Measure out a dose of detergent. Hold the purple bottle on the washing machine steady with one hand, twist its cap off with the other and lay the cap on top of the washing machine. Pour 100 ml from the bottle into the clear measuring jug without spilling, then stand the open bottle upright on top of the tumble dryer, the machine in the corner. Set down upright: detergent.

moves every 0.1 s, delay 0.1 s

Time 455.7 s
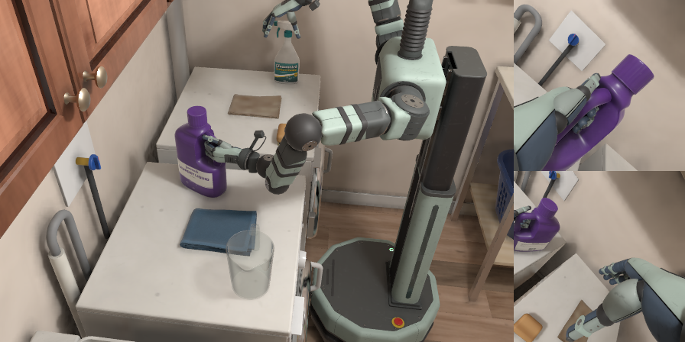C540 R517661606501600500401501514080t513490603i518589604m503590605r489590602e588613650 L466719555459492591591495541000t554419567i519457571m504460566r490457568e528672495

L511484499t497499499m500501494r500502495e506493488
L509486499t496498499i500502494m500501494r500502495e506496488
L506489501t495498499i500502494m500500494r500501495
Lt495498499m500500494r500501495
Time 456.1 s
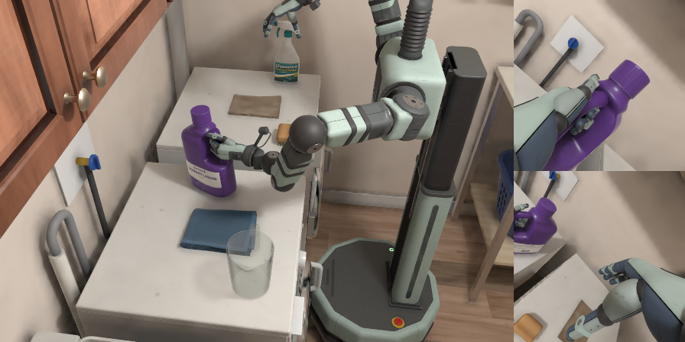C540 R518661605501600500401501514080t513490603i518589604m503590605r489590602e588613650 L469715554458493591591495542000t551418566i519459568m504463561r490460563e530671490

Li500502494m500500494r500501495
Li500502494m500500494
Lm500500494r500501495
R503500499498500501500 L504493501500501502500t499499500i500502494m500500494
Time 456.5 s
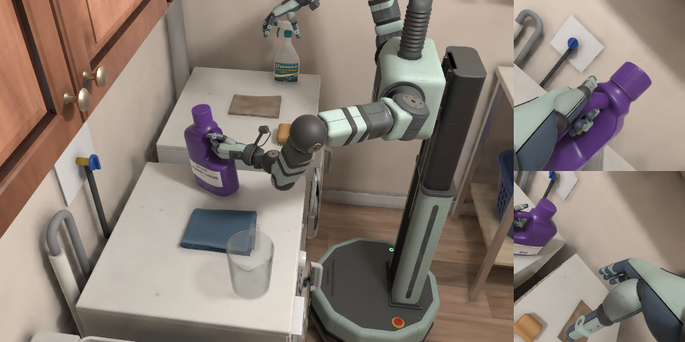C540 R517661606501600500401501514080t513490603i518589604m503590605r489590602e588613650 L469715555458493591591494541000t546417566i519461567m504465559r490462561e530670490

R501501497495501502500 L507491500500502503500i500502494m500500494r500501495
R497505493489502505500 L511489498501504504500m500500494e504501491
R493508488483504507500 L514487497501507504500i500502494m500499494r500500495e508503485
R491510485479505508500 L518484497501509505500m500499494r500500495e512502478
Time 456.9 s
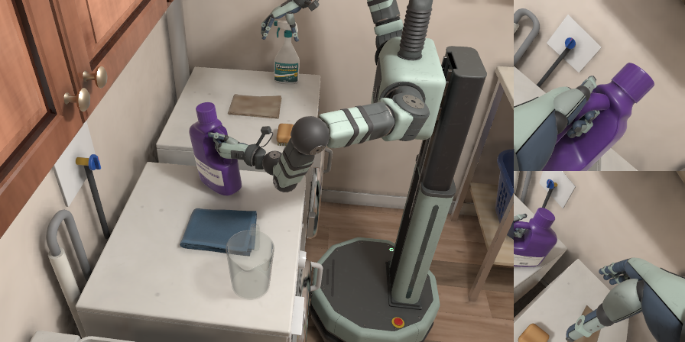C540 R515662603497599489401498516080t513490603i518589604m503590605r489590602e587615653 L472714554462492592593496538000t546416566i519462566m504467557r490464559e531670488

R491511483477505508500 L520483496502509505500i500501494m500499493r500500495e514504477
R490512482477505509500 L522487495503509505500i500501494r500500495e513507479
R490512482477505510500 L524493496502509505500t501500500i500501494r500500495e512510482
R489512481476505509500 L524496496502509505500t503501500i500501494m500499493r499500494e512512483
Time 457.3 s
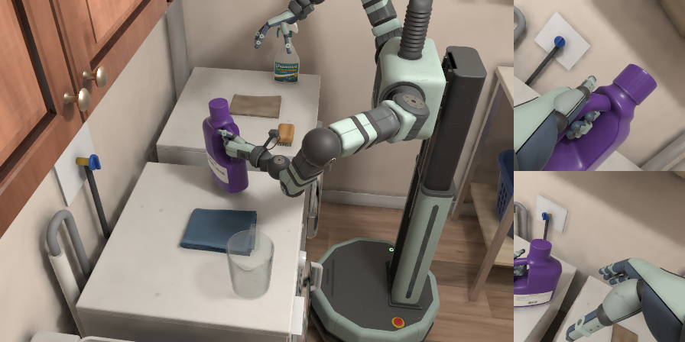C540 R510667594483590459403494525080t513490603i518589604m503590605r489590602e582621662 L480711552475489596597499525000t546416566i519464564m504468555r491466558e537671478

R489513481476505509500 L524497495502509505500t505502501i500501494e513513483
R489513482476505509500 L522498495502508504500t506503501i500501494e509511489
R490514481476505509500 L520500496502507504500t505503501i500501494m500498493r500499494e504511495
R490514481477505509500 L515503499502505503500i500501493e502510497
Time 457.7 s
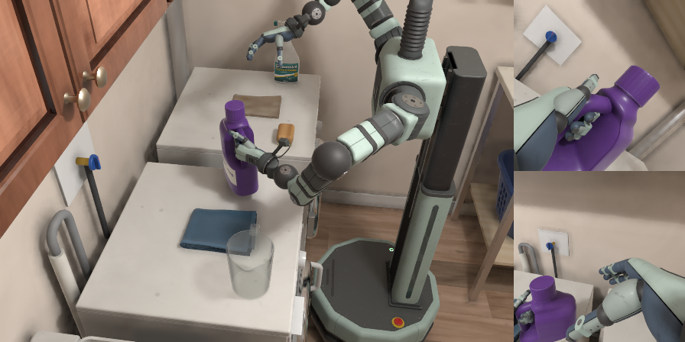C540 R503672585469568433407492535080t513490603i518589604m503590605r489590602e574628666 L489712549487487598599503514000t552418566i519465563m505469553r490468556e542676471

R489515480477505510500 L508504500r500499494e500511499
R489520479476505510500 L504504501i500501493m499498493
R488524479476506509500 L502504501r499498494
R490526480479506508500 L502501502i500500493
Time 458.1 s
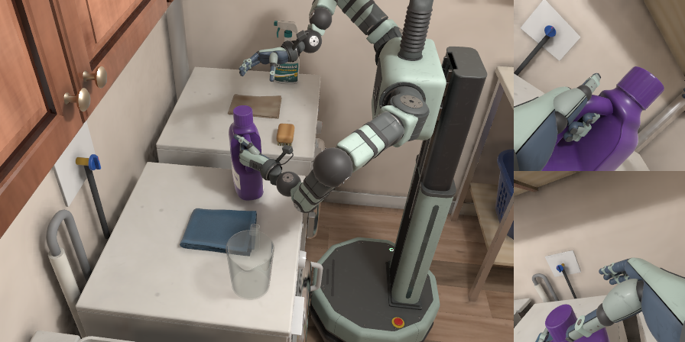C540 R497680575457537418411494545080t513490603i518589604m503590605r489590602e563638664 L491717549490487599599504511000t554420567i519467561m505471551r491469554e543680470

R492527481483505507500e479523492 L502498502502500502500i500500493m500497495r500498494e500510500
R493528483485505506500e476515471 Li500500493r500498494
R493528484486506506500e479499451
R494526486488505505500e484493440 Li500500493r499498494
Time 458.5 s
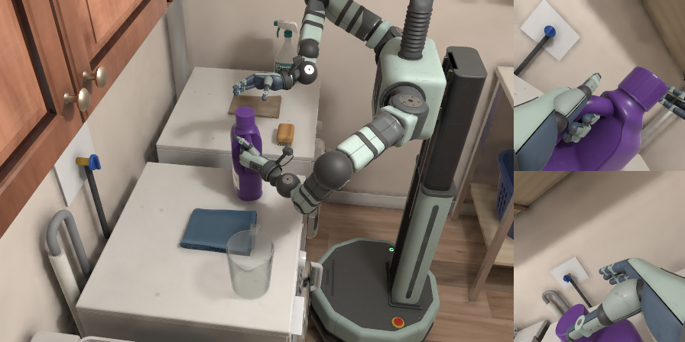C540 R493691567448512416415498552080t513490603i518589604m503590605r489590602e550650656 L492718549490487599599505511000t554420567i519469559m505471550r491471552e543682470

R496517490491503504500e490495452
R499509495494502503500e494500471 L502498500i500500493r499497494
Re497502488
R501499502 Li500500493r499497494
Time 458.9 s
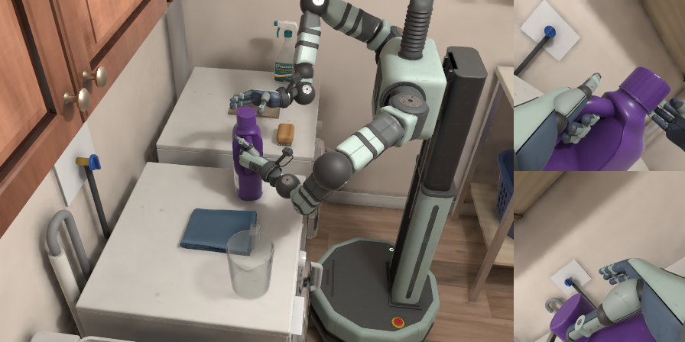C540 R490698563444500417417499556080t513490603i518589604m503590605r489590602e545647636 L491718549490486599599506511000t554420567i518470558m505472549r491471551e543682470

hold
hold
Lr500497494
hold
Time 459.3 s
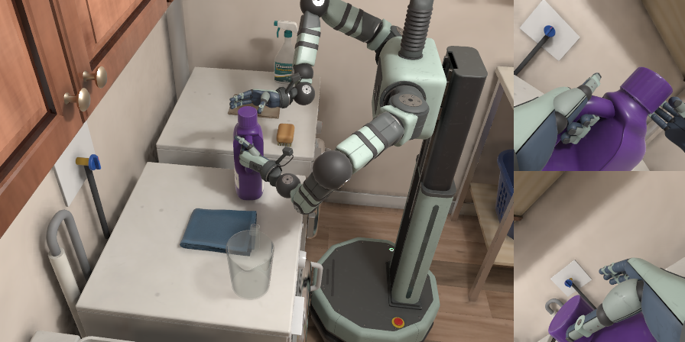C540 R490698563444500417417500556080t513490603i518589604m503590605r489590602e545648636 L491718549490486599599506511000t554420567i518470557m505472549r490472551e543682471

R504498500
Lr499497494
hold
hold
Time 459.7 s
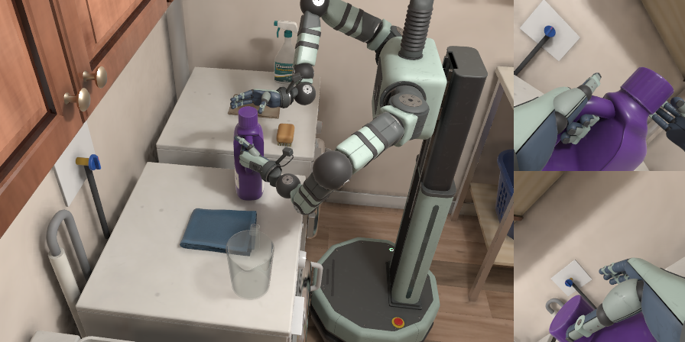C540 R491698563444500417417500556080t513490603i518589604m503590605r489590602e545648636 L491718549490486599599506511000t554420567i518470557m505472549r491472550e543682471

R504500497500501500500 Lr499497494
R507501492500503500500
R509502486499506500500
R509502481499509500500t500501500i500499500m500499500r500499500
